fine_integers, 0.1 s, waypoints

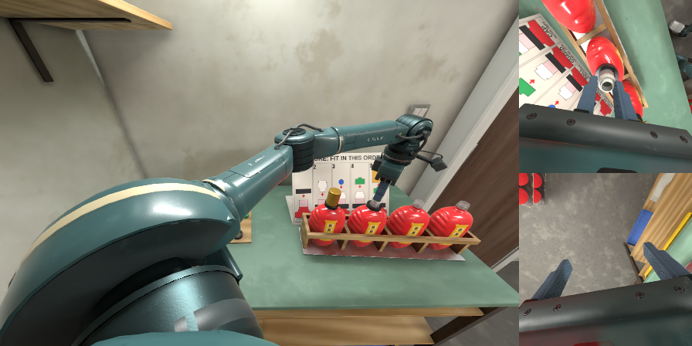R 377 -299 344, 0 0 -100, 0 100 0, 110. L 621 211 243, 0 0 -100, -98 -20 0, 25. Base. Head 56 32. Camera 79 74 587, 47 70 -54, 83 -56 0
37650,-29877,34353,30,31406,-4,11000,62119,21089,24320,-24305,19897,-42,2465,0,0,0,9767,5664

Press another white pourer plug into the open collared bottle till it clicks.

37710,-29846,34298,29,31408,-10,11000,61973,21251,25170,-24294,19876,23,2487,-1,-1,2,9682,5677
